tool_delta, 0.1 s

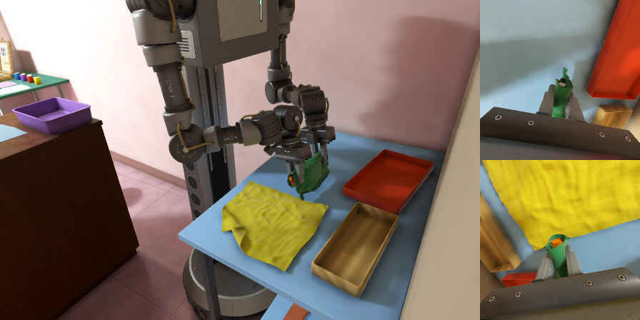R 151 540 813, 15 98 -15, -69 21 69, 21. L 254 540 929, 15 98 -14, 68 -21 -70, 20. Base. Camera 623, -3 49 87, 100 7 0

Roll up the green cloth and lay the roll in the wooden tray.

R500501499500500500490 L500500500500500500490 B501500495
